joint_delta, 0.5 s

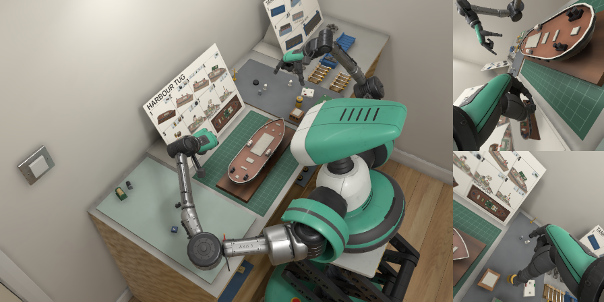R joints 66 74 1 122 81 -106 32, 468 -346 176, 1 1 -100, 100 -1 1, 72, tips 15 -12 123, 15 105 124, 6 44 74, -9 40 66, -21 39 60. L joints 103 46 -70 94 121 -67 -77, 581 55 65, 33 -30 -90, 41 90 -15, 6, tips 15 -33 124, 15 -62 126, 7 -45 63, -10 -43 56, -22 -42 51. Torso joints 92. Base. Camera 26 771 1155, 35 -53 -77, -84 -55 0

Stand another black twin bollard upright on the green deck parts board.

R506500497499501498500499t500500500i500500501m500500501r500500500l500500500 L366699597544604529105494t501484495i502516495m500500500r500500500l500500500 T499
